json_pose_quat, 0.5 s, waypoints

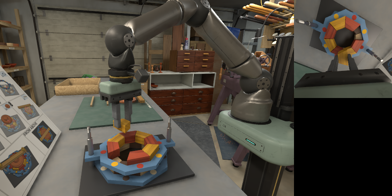R 610 91 104, 0 0 -100, 83 55 0, 29. Base. Camera 646 517 293, -24 -93 -27, -97 24 1
{"arm": {"position": [0.610, 0.091, 0.104], "rotation": [0.001, 0.473, 0.881, -0.002], "gripper": 0.029}, "base": [0.000, 0.000, 0.000]}

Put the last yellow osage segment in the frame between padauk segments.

{"arm": {"position": [0.625, 0.179, 0.094], "rotation": [0.001, 0.355, 0.935, 0.000], "gripper": 0.018}}
